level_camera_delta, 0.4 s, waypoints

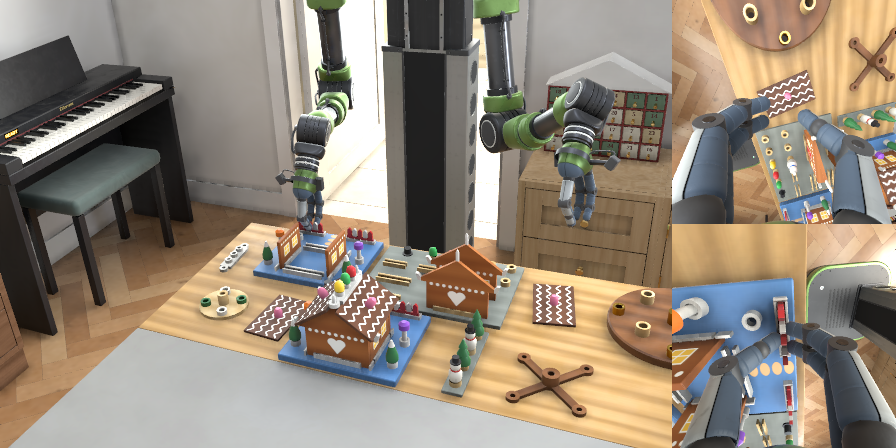R -123 904 1679, 2 100 3, 39 -3 92, 3, tips 0 -11 145, 12 9 146, -12 9 146. L 440 747 1351, 5 98 -20, -65 -12 -75, 30, tips 0 24 145, 12 -23 146, -12 -24 147. Base. Camera 951, -3 48 88, 100 7 0

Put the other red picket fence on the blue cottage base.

R516471489500494500519t500489500i500512500m500512500 L500500500500500500501t500500500i500501500m500500500 B500500500
